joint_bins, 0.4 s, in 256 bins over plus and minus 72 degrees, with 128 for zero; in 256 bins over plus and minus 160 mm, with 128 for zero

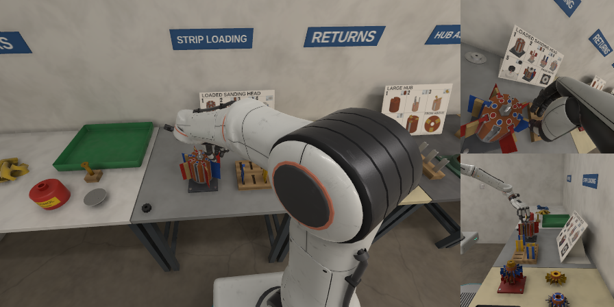R joints -28 7 113 -64 57 75, 599 155 194, 5 -3 -100, 84 -54 6, 15, tips 22 48 176, 34 85 178, 9 85 177, -14 57 90, -31 56 80. Torso joints 505. Base. Camera 23 150 756, 72 -6 -69, -9 -100 0

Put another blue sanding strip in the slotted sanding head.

138 130 119 128 145 127 29 128 128 129 128 128 128 128 128 128 128 127 130 128 128 131 128 128 128 128
